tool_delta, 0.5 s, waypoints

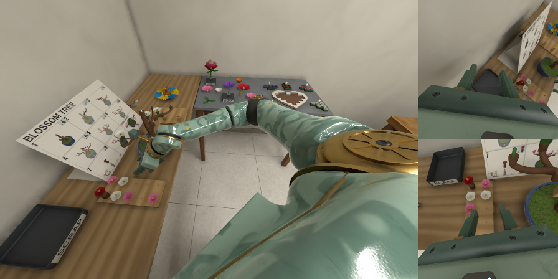R -268 463 281, -71 71 -5, -7 0 100, 46. L -625 253 34, -32 68 67, 90 0 43, 50. Base. Head -40 48. Camera 591, 0 75 67, 100 0 0

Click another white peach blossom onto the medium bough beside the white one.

R520489596500500500500 L500500500500500500500 B500500500
